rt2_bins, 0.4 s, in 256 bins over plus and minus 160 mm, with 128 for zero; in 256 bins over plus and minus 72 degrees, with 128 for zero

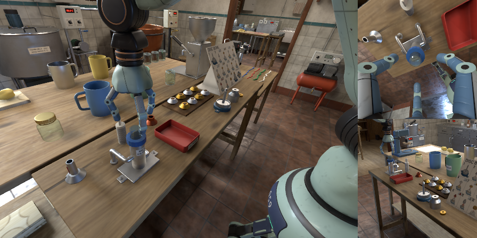R 505 28 196, -1 1 -100, -96 -28 1, 90, tips 0 -53 146, 46 27 147, -46 27 147. Base. Camera 287 354 457, 23 -79 -56, -95 -32 6

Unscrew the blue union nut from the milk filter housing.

0 131 131 99 128 128 128 122 128 132 128 125 126 128 131 127 128 128 128 128
